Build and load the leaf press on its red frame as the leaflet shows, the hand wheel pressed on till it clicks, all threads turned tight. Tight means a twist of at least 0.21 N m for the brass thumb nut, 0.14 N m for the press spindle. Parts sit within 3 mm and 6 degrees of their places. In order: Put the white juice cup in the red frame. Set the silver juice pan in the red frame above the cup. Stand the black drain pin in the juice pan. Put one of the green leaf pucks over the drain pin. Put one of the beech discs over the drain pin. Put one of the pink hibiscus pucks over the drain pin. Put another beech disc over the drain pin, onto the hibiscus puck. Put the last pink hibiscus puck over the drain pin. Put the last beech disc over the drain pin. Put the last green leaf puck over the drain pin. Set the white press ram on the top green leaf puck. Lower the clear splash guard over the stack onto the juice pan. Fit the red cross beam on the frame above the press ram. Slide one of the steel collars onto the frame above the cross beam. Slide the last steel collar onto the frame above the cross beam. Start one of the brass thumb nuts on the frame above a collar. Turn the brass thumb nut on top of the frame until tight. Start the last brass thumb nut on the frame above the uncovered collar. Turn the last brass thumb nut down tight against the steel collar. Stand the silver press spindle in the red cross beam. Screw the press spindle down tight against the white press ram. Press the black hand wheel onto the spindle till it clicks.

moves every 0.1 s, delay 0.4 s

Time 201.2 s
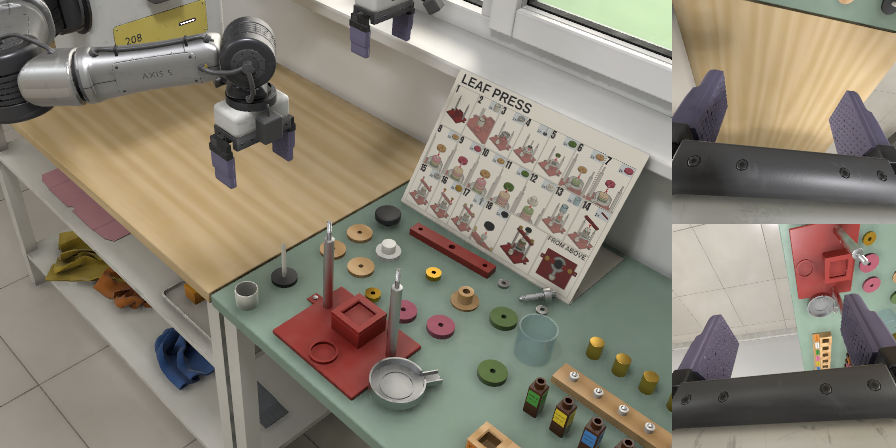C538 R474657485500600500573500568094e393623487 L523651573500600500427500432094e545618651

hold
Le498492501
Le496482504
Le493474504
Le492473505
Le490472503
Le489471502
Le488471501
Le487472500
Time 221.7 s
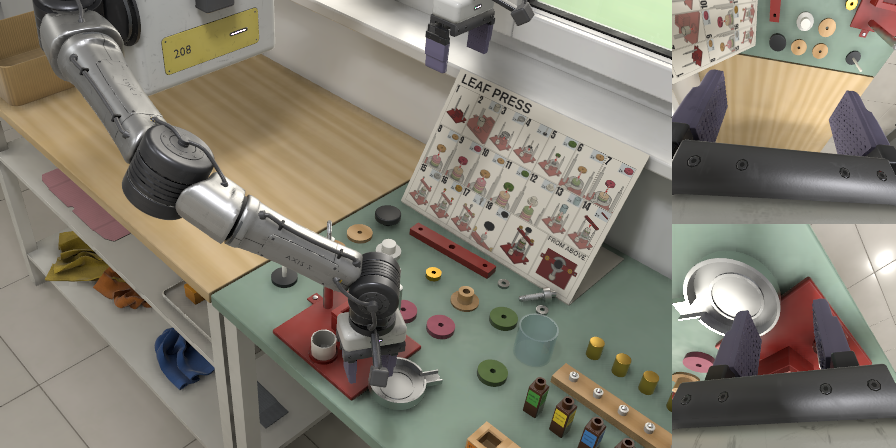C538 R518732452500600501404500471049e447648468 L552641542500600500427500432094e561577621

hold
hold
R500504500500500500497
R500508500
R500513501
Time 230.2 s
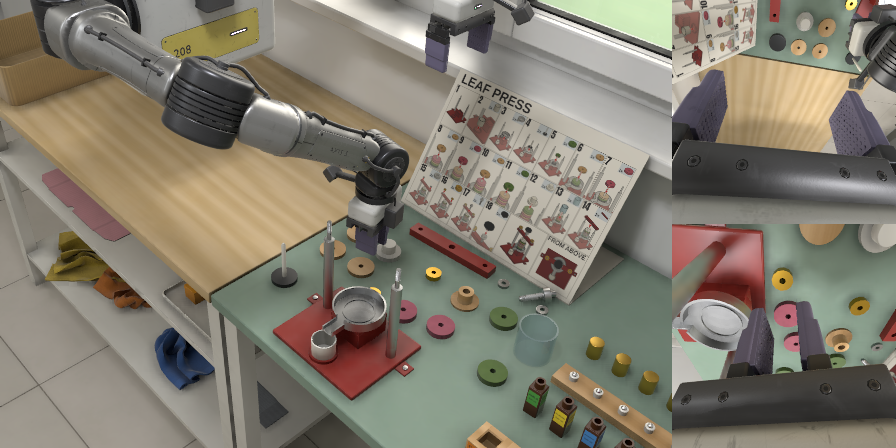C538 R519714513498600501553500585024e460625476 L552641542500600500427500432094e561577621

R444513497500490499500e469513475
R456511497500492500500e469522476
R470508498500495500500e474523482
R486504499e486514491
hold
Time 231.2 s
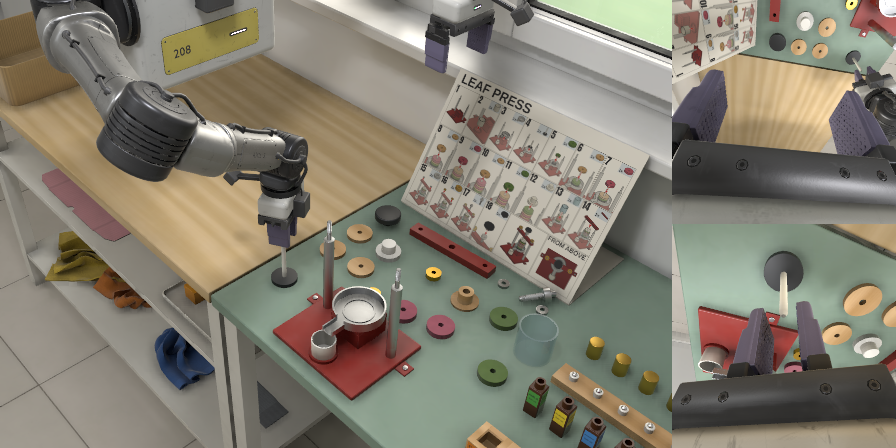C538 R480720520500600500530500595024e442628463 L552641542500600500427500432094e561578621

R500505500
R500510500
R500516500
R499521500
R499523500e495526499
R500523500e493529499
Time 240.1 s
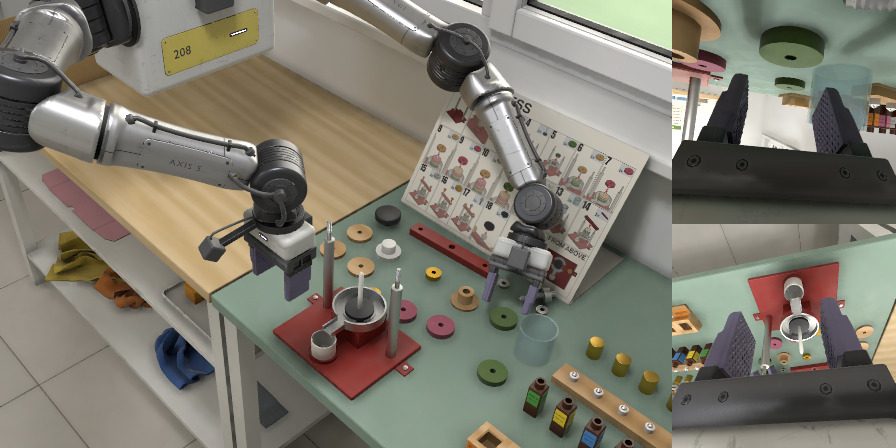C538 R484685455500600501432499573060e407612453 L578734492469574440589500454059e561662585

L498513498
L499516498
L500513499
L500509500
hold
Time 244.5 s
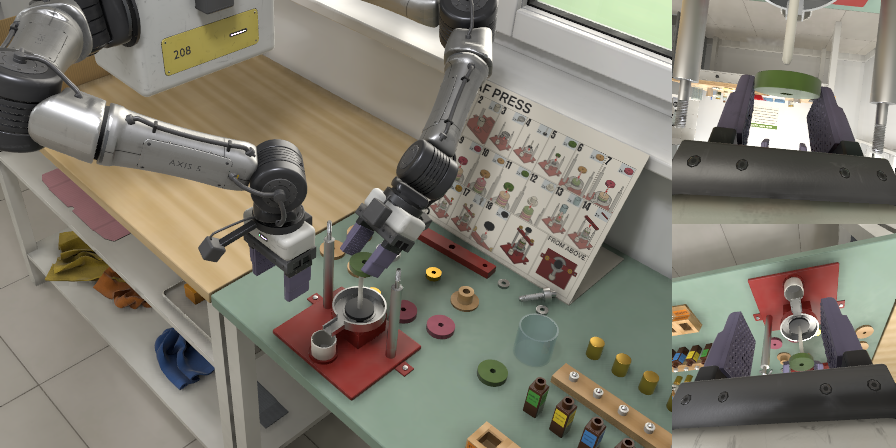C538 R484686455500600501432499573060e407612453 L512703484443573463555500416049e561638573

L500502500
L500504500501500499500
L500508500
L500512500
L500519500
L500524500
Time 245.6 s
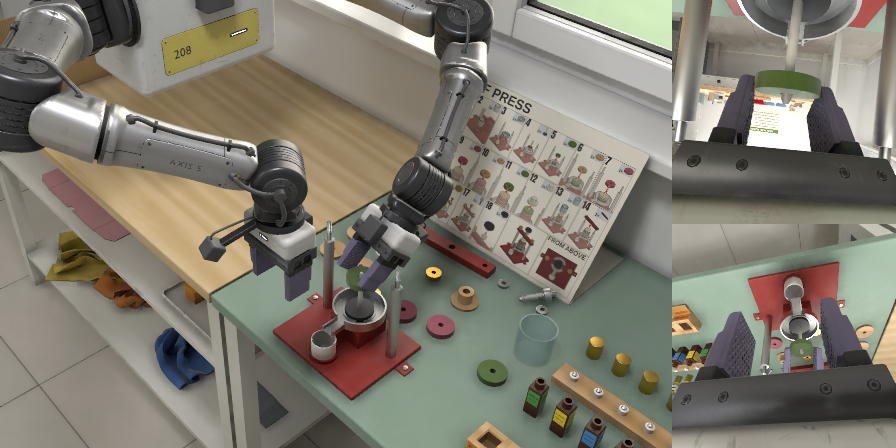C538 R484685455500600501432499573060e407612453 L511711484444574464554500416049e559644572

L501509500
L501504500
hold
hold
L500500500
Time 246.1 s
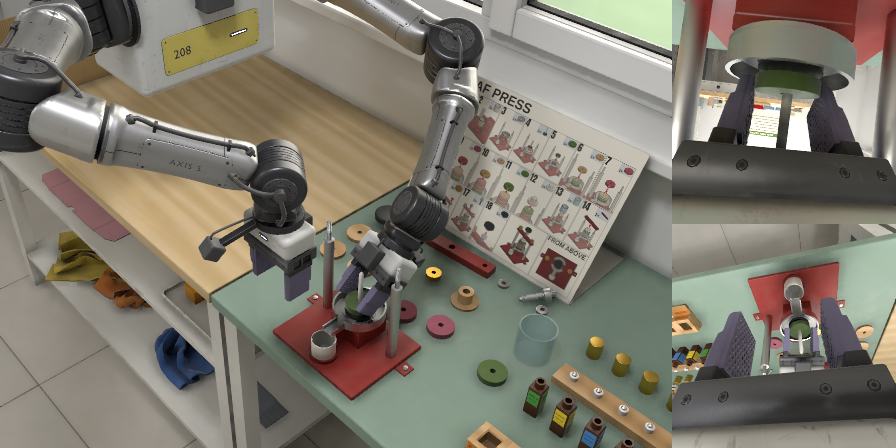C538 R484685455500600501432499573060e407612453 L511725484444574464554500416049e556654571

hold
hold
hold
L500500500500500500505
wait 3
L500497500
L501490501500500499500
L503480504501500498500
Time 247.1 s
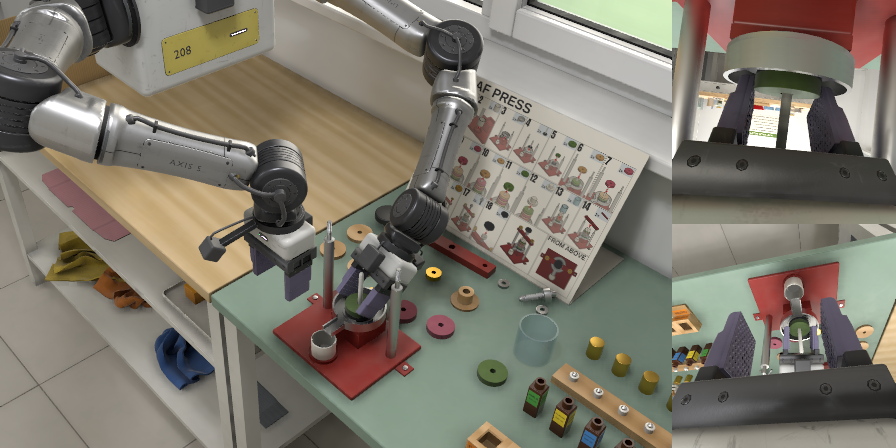C538 R484685455500600501432499573060e407612453 L511725484444574464554500416052e556654572

L505468510503500496500
L508458517506500492500
L510452524508500489500e512434506
L509452530510500486500e506426506
L504455537512500482500e496422502
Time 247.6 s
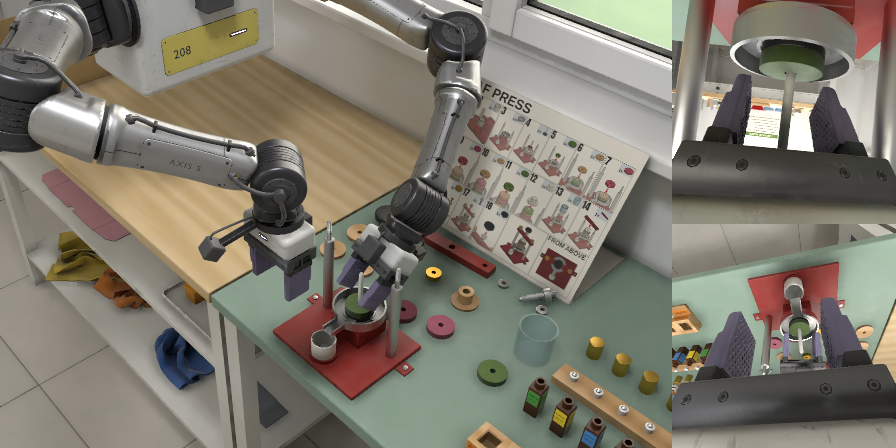C538 R484685455500600501432499573060e407612453 L512719485445576464554500416054e557651572

L495461541515500478500e484420497
L483470543517501475500e468424485
L476481541517501476500e458436477
L477490531513500481500
L484496520509500487500
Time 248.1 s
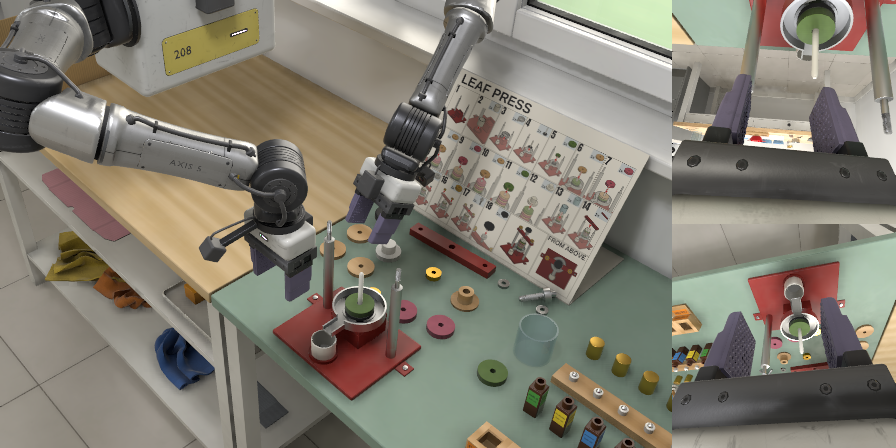C538 R484685455500600501432499573060e407612453 L516695500467592478555500416054e561616575

L493499510505500494500
hold
L500500500
hold
hold
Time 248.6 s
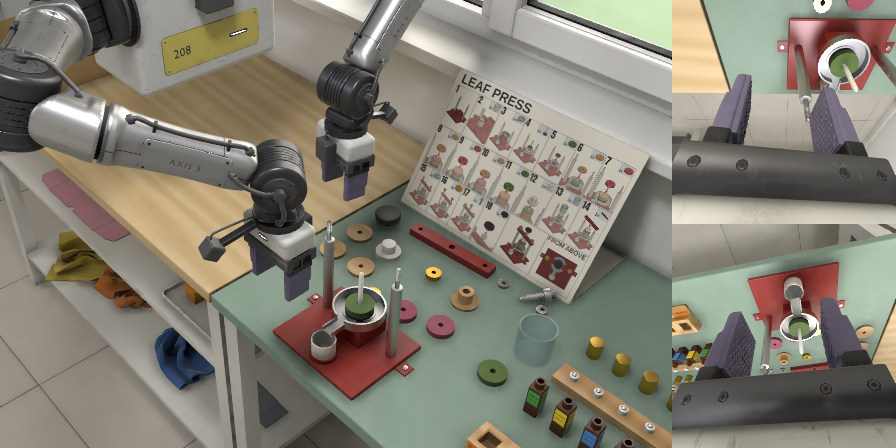C538 R484686455500600501432499573060e407612453 L506688516500600500554500416054e544588566

hold
B507500500
B521500500
B537500501
B548500501
B551500501
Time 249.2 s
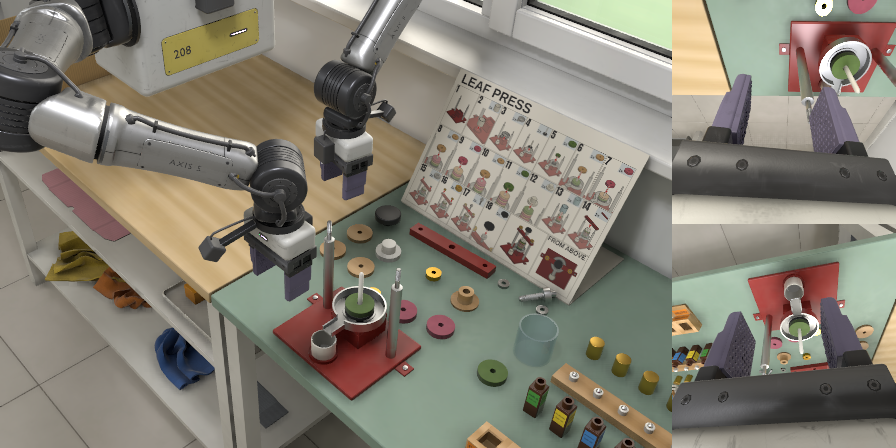C538 R484685455500600501432499573060e407612453 L506688516500600500554500416054e543588566

B545501500
B531500500
B513500500
hold
hold
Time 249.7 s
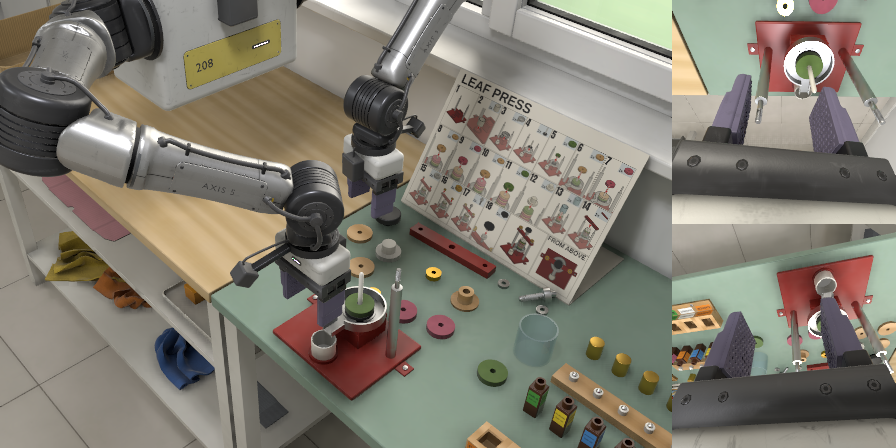C538 R497685441500600500432500573060e420612439 L520688502500600500555500416054e556588552

hold
hold
hold
hold
R500496495 L498499504499503501507
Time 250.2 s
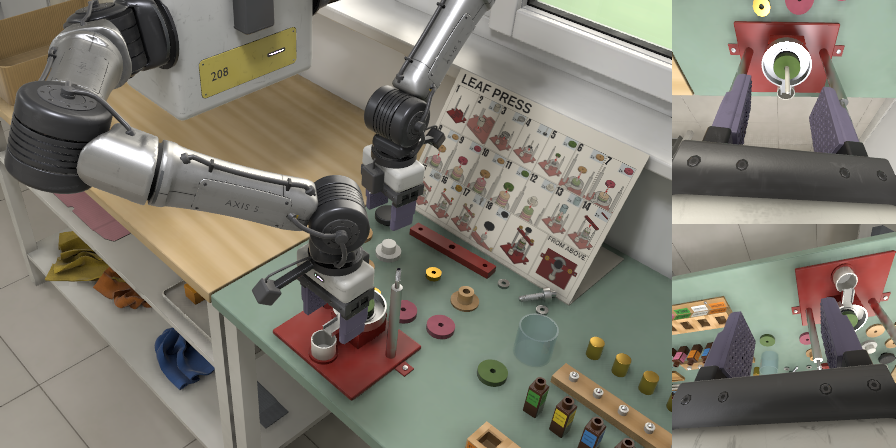C538 R502686436500600501432499573060e426612433 L525688498500600501555501416054e562588546

R500492485 L495500508498508503500
R499495468 L490510517497517506500
R498501455 L484523526497525508500
R498505456 L480535533497530511500
R499505467 L478542537497533513500e530551510
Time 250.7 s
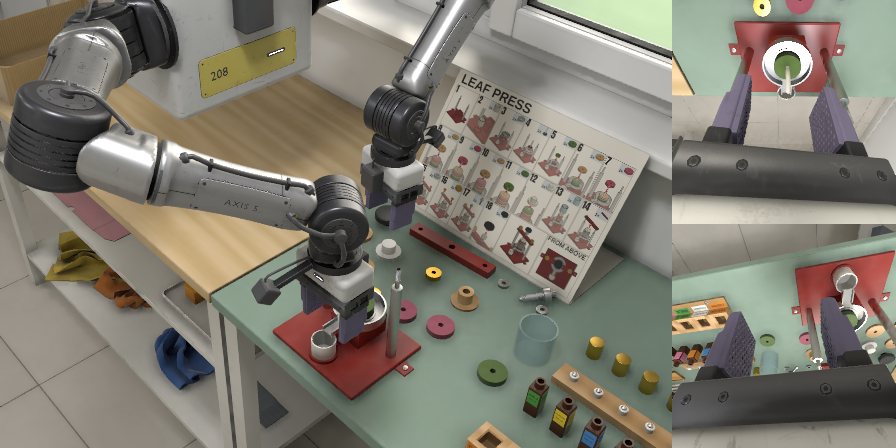C538 R502685435500600501432499573060e426612433 L524688498499600500553500415054e562588547

R500504482 L478545539499535514500e538573518
L478545540501535514500e531578519
R500501500499500500500e501500500 L479545540502534513500e517570514
Re500497501 L478545540504534513500e506565509
L480544540505534512500e499556503
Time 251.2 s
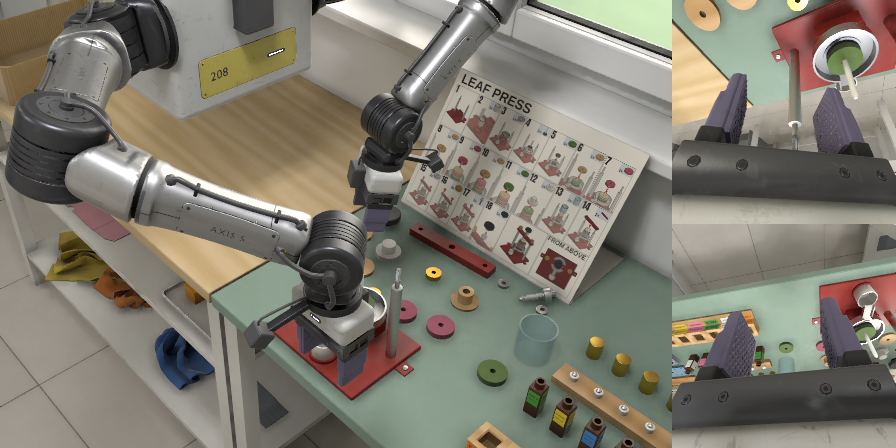C538 R502685416500600501432499573060e426615433 L516701512482598499510500401061e572601551

L482542538506533511500e494555502
L486533530506526508500e492544500
L490522521504518505500
L496510510502509502500
L499503503
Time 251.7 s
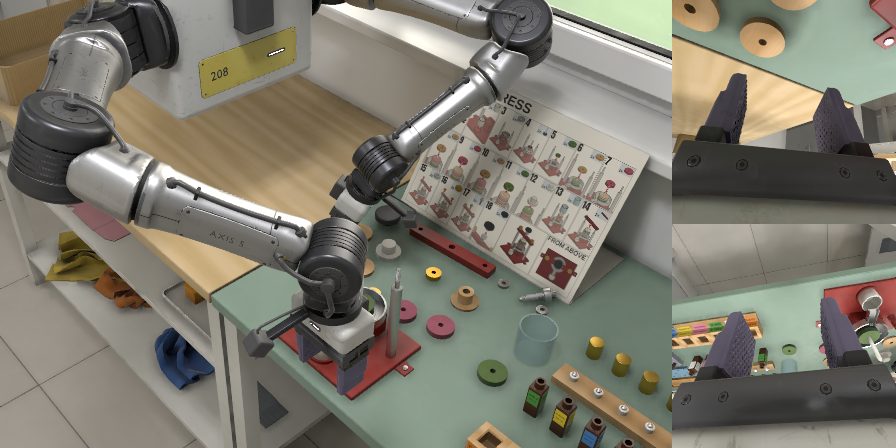C538 R502685415500600500432500573060e426615433 L505725533464591521449500414061e581638557

hold
L500500500500500500500
hold
hold
L500503500e500505503
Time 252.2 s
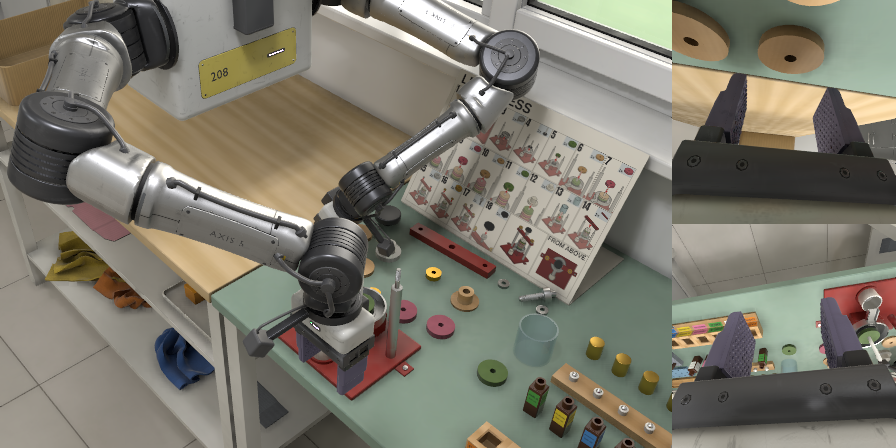C538 R502685415500600500432500573060e426615433 L501735543465586537427500432061e578651556

L500507500e500511506
L500512500e500517509
L501515500e499516507
L501512500e498511503
L501508499
hold
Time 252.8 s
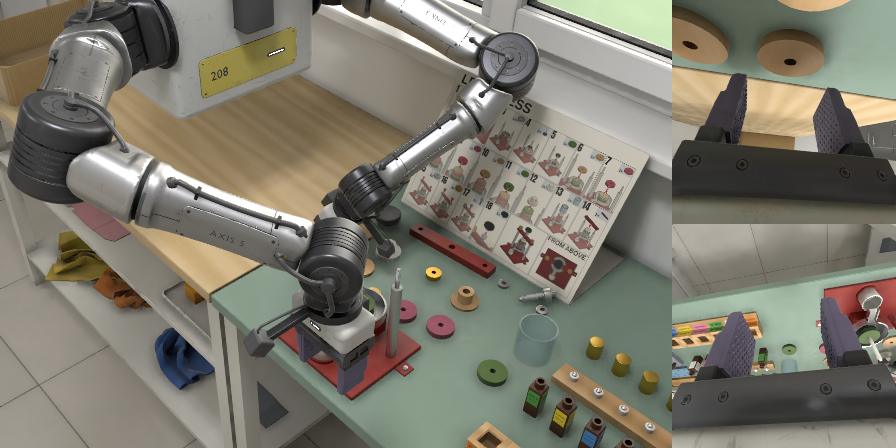C538 R502685415500600500432500573060e426615433 L500737543465586538427500432061e578653558

hold
hold
L500500500500500500460
L500500500500500500460
L499500500500500500460
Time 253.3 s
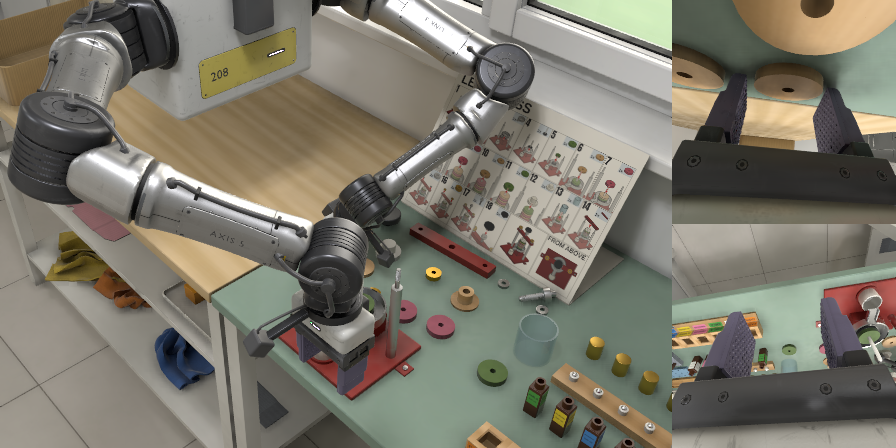C538 R502685415500600500432500573060e426615433 L501742543465586538427500432061e577658559

hold
L500500500500500500460
L500500500500500500460
L501500500500500500490
L500500500500500500490
L501496499500501500490
L504489496500504500500
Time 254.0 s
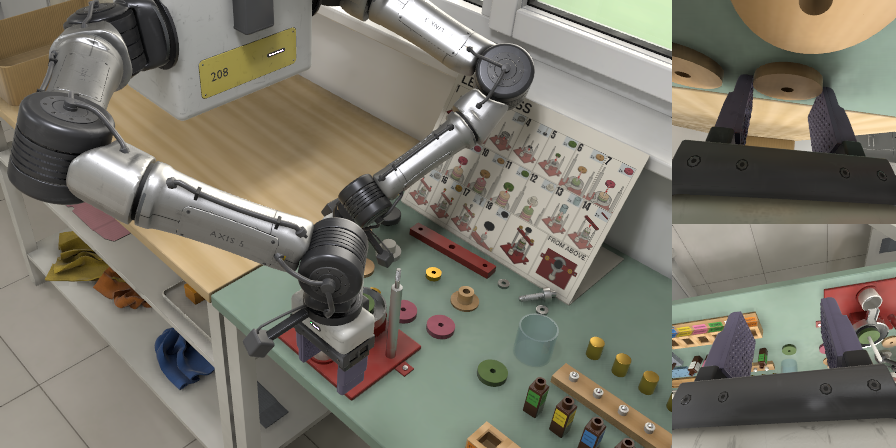C538 R502685415500600500432500573060e426615433 L501742543465586537427500432051e577658559

L510479490500512500500
L517469483500522500500
L523461475500530500500
L527458470501535500500
L529458468501537500500
L529458467500538500500e488460477
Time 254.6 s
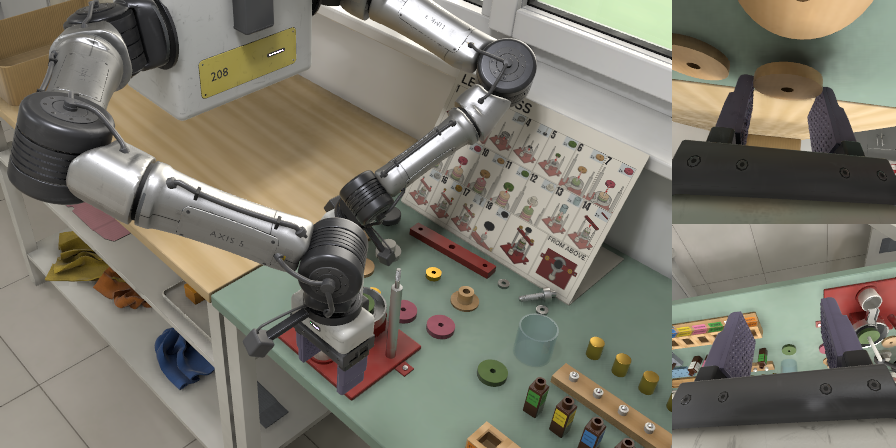C538 R502686415500600500432500573060e426615433 L503737541468586540422500438050e578655558

L528459464500539500500
L525460459500539499500
L515466454500535499500
L504474449500530500500
L492485448500523500500
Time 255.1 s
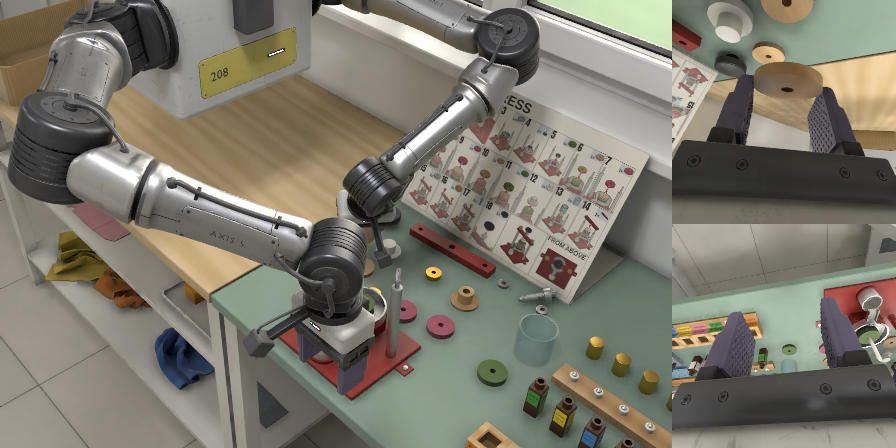C538 R502685415500600500432500573060e426615433 L517716525497586551400499496050e574636546

L484498451500516500500e463502469
L482508461499510500500
L487513475499505500500
L493511488499502500500
hold
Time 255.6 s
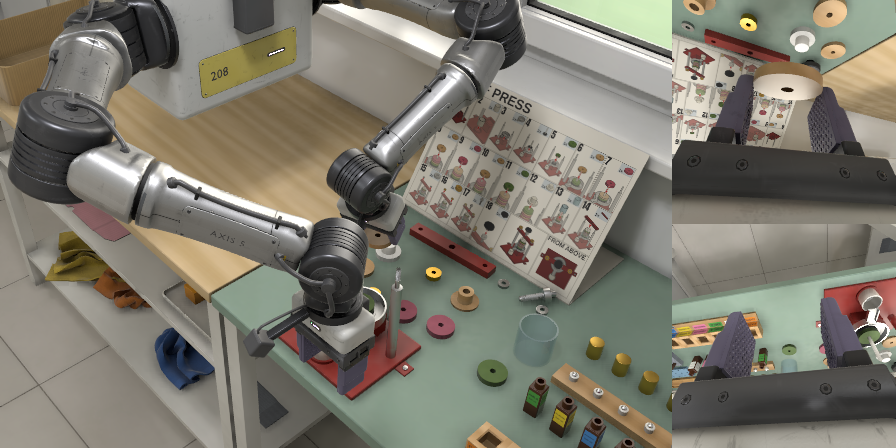C538 R502685415500600500432500573060e426615433 L522700501526586544415499552050e561624533

R500500500 L500502499
L500501500
hold
hold
L500502500
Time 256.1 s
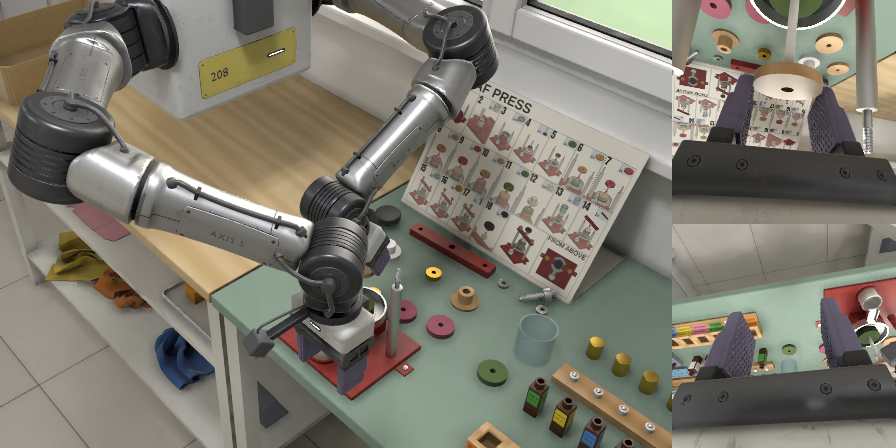C538 R502685415500600500432500573060e426615433 L516703489531586541420500560050e551628525

L500504500
L500508501
L500511501
L500516500
L500520500
L500525500
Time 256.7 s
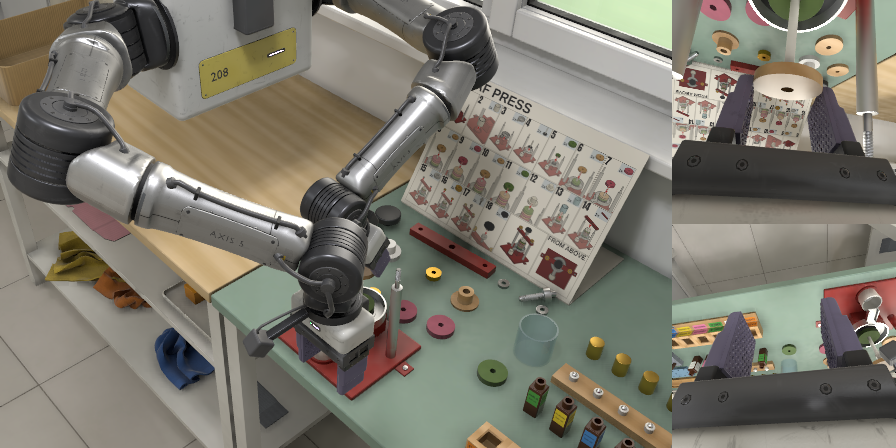C538 R502685415500600500432500573060e426615433 L516704489531586541420500560050e550629525

L500527500499500500500e495516498
L500525500e494513498
L500521500
L500514500
L500509500
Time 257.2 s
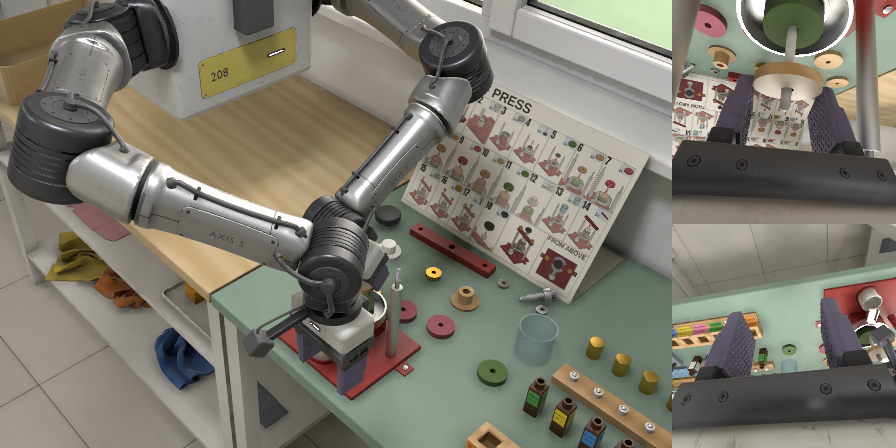C538 R502685415500600500432500573060e426615433 L516713489531586541420500560050e549635525

hold
hold
hold
L500501500500500500510
L500501500500500500506
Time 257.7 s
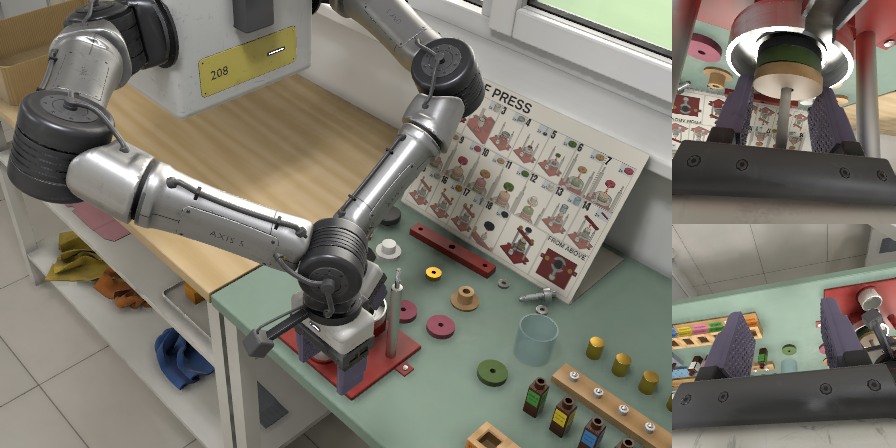C538 R502686415500600500432500573060e426615433 L516723489531586540420500560050e547641524

hold
hold
hold
hold
L501495501500501500500
L502488503499501501500
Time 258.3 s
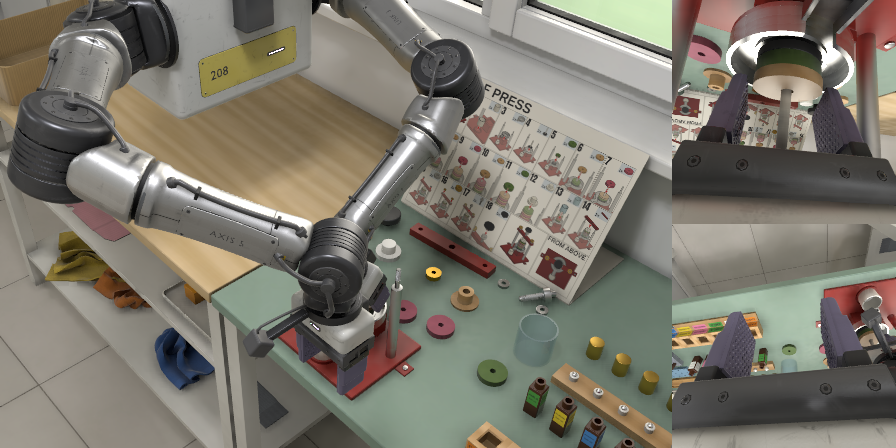C538 R502685415500600500432500573060e426615433 L516724489530586541420500560060e547641524

L509483509497505503500
L520482518494512506500
L533489520490519510500
L544502514487525514500e551486544
L548515502487528517500e545499545
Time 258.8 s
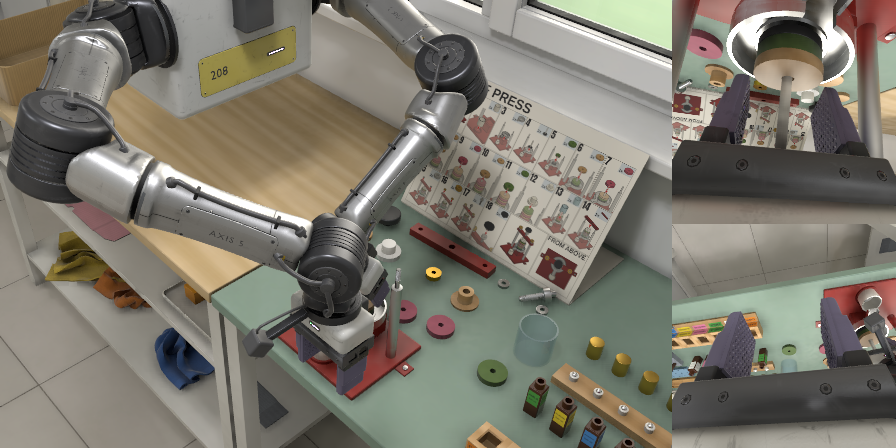C538 R502685415500600500432500573060e426615433 L517720490530587539421500561056e548640525

L548523489489528518500e535512541
L542530484492525517500e524523533
L534534485494520514500e512527521
L522535489496513510500e503527510
L511528494498507505500
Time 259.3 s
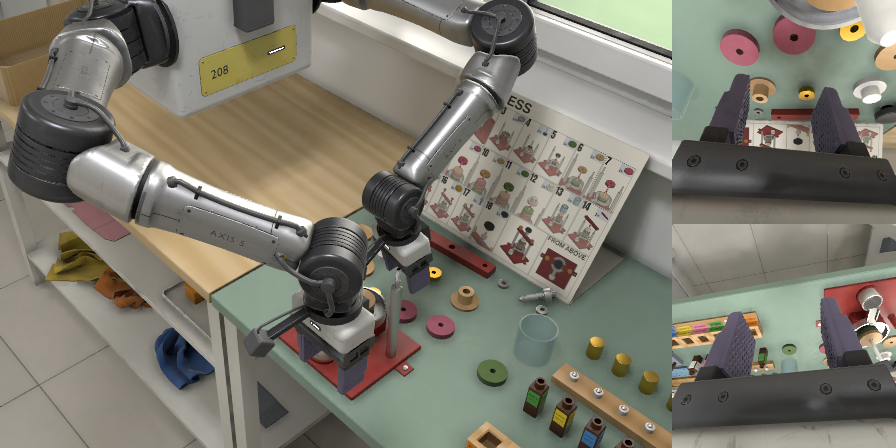C538 R502686415500600500432500573060e426614433 L537721495518598510452500588056e571632543

L504517497500503502500
L501507498
hold
hold
hold
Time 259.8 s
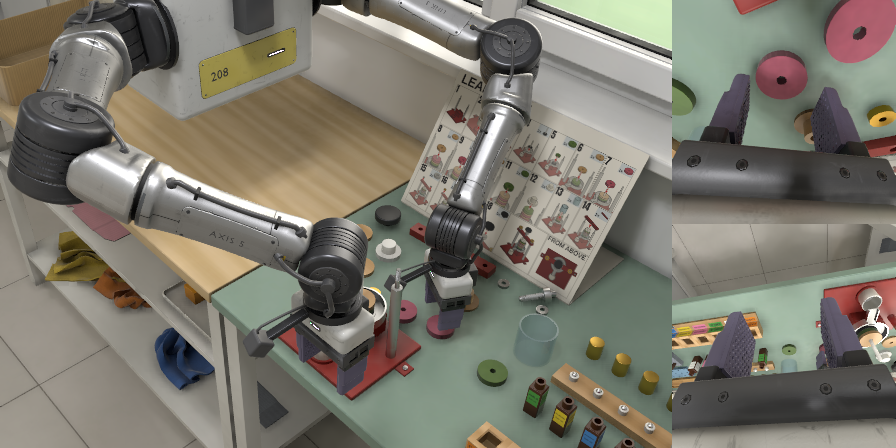C538 R502685415500600500432500573060e426615433 L550736489500600500478500597056e577645552

hold
L500503500500500500503
L500507500
L499513500
L499516500
L500513500
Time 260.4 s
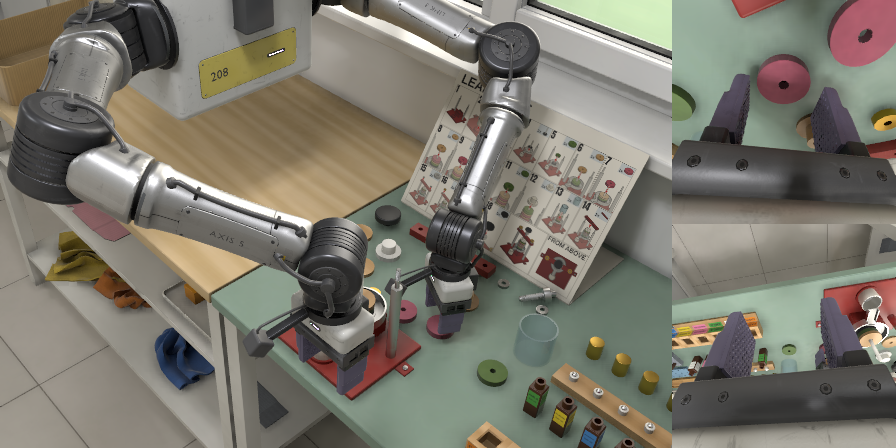C538 R502685415500600500432500573060e426615433 L551737489500600500478500598056e576646552

L500508500
L501504500499500500500
hold
hold
hold
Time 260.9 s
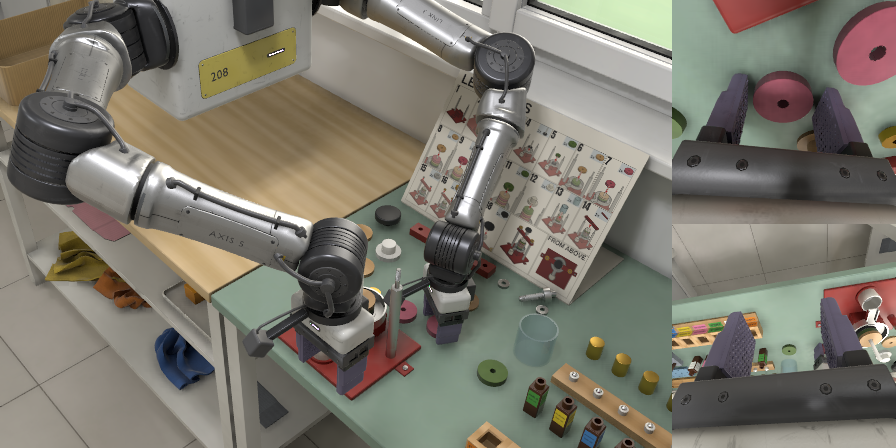C538 R502685415500600500432500573060e426615433 L550744489500600500478500598059e575650551

L500499500500500500497
hold
L500500500
hold
hold
L500500500500500500497
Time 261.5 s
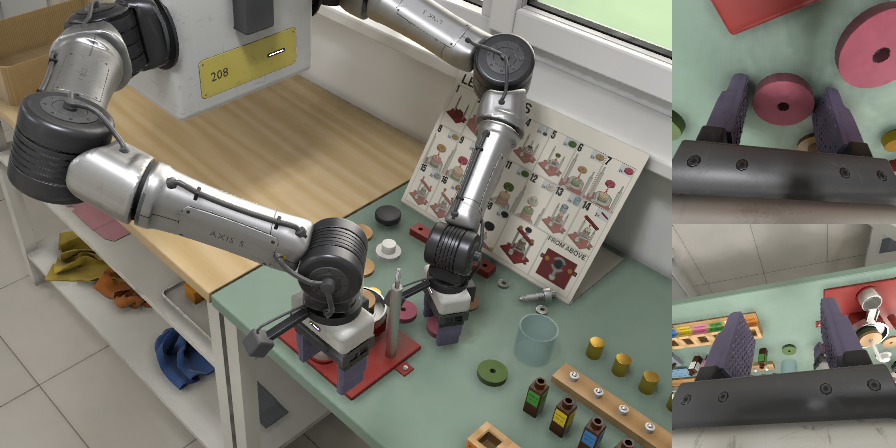C538 R502685415500600500432500573060e426615433 L550744489500600500478500598059e575651552

hold
L500500500500500500497
hold
L500500500500500500497
hold
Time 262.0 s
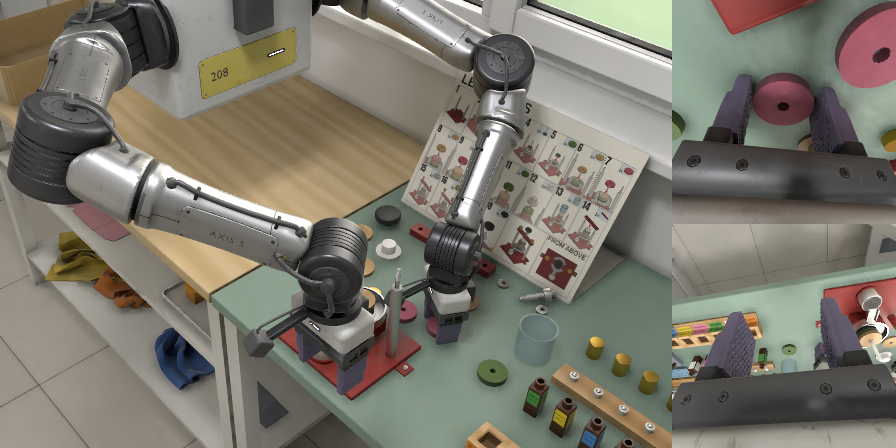C538 R502685415500600500432500573060e426615433 L550744489500600500478500598053e575651552

hold
L500499500
L498493501500499500500
L494485502500498500500
L487473505500497500500
L480464507500495500500e507474502
L474457509500493500500e506468500
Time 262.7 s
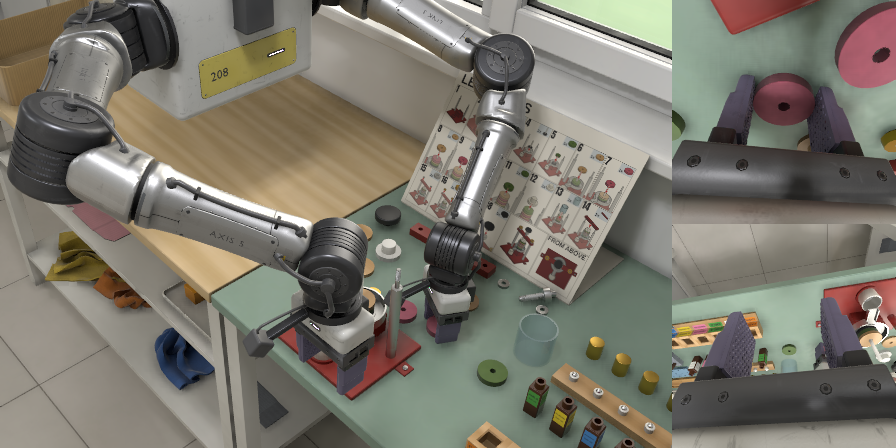C538 R502685415500600500432500573060e426615433 L550744489500600500478500598049e575651552

L470454510500492500500
L467453510500491500500
L465453509501491500500
Re499500500 L463456502501490501500e493474489
L462462494500490501500
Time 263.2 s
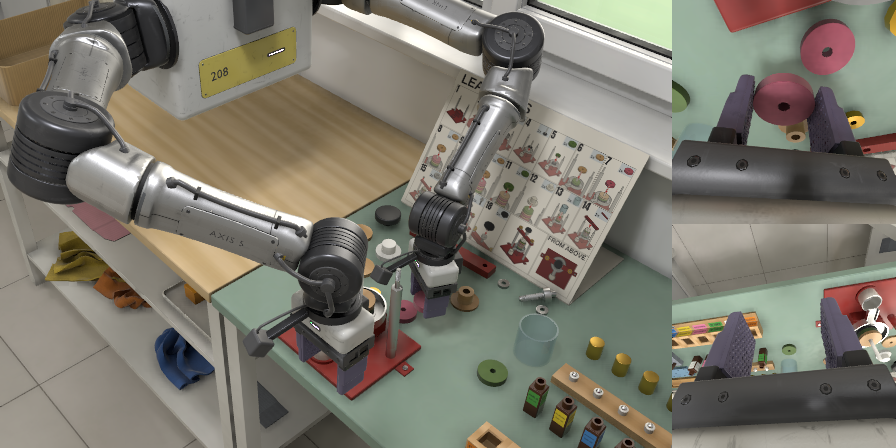C538 R502685415500600500432500573060e426615433 L542729492500600499470501596049e578640553

L464477482500490500500
L469493476500491500500
L478505479501494500500
L488509487500497500500
L496507494
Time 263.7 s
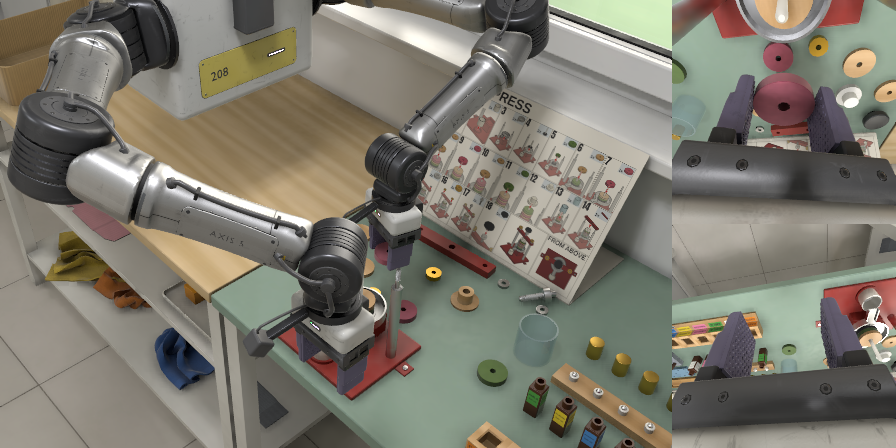C538 R502685415500600500432500573060e426615433 L524705494500600499454501589049e576626549

hold
hold
L500500500
hold
L500502500
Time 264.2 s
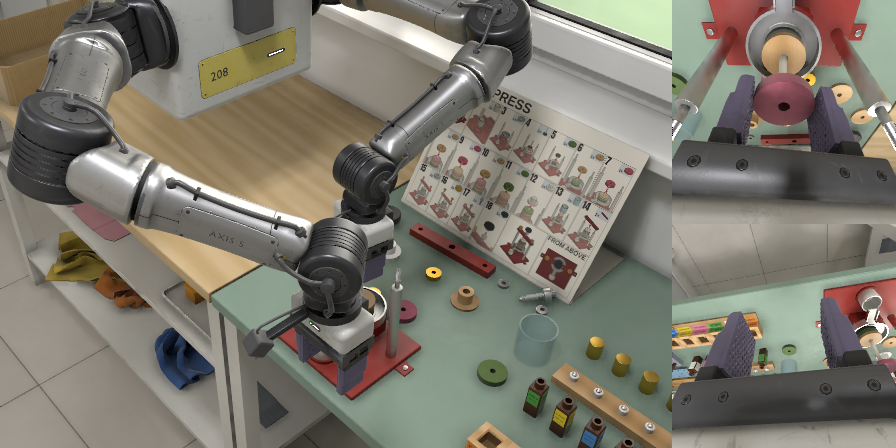C538 R502685415500600500432500573060e426615433 L514706486501600500446501584049e568629539

L500505500500500501500
L500510500
L501514500e499505499
L501521500
L500526500
L500528501
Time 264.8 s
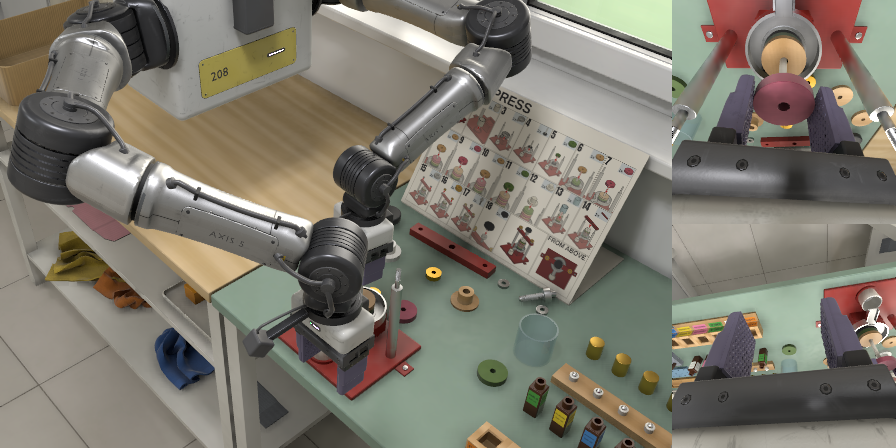C538 R502685415500600500432500573060e426615433 L514707485500600499446500584049e568630539

L500525500
L500518500
L500510500
hold
L500501500
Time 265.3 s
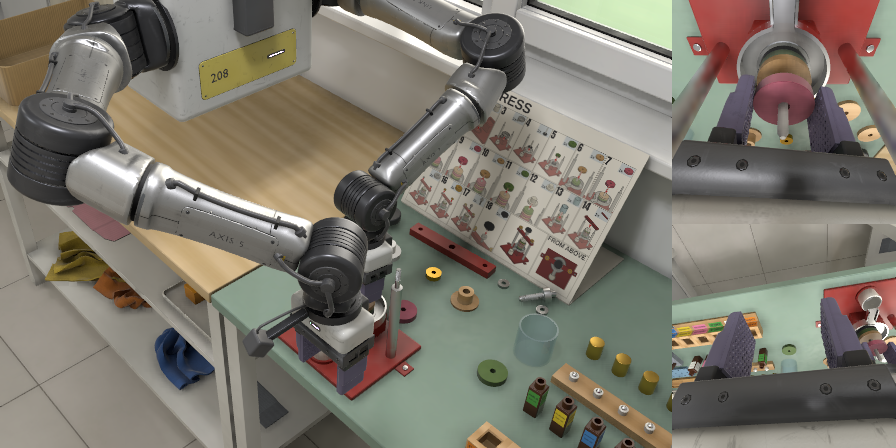C538 R502685415500600500432500573060e426616433 L514720486499600499446500584049e566637538

hold
hold
L500501500500500500505
hold
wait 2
L501495501
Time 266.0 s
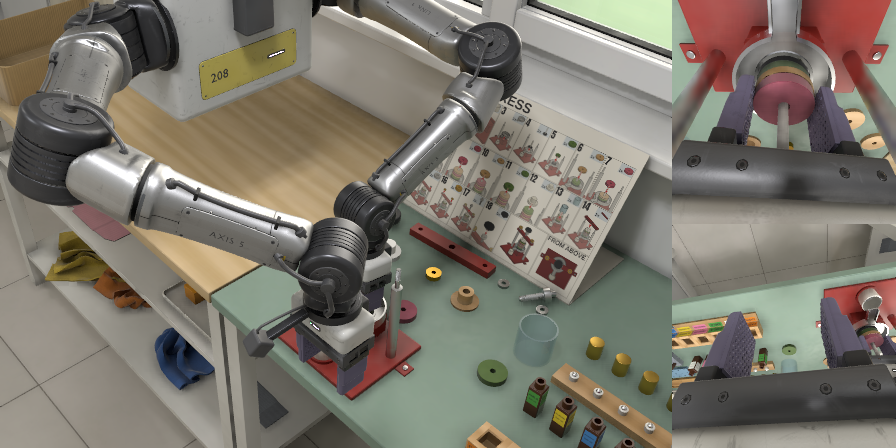C538 R502685415500600500432500573060e426616433 L514723486500600499446500584049e566640538

L503488503500499500500
L510482510500496500500
L520481522500491500500e521481521
L523490536500486500500
L518506547500483500500
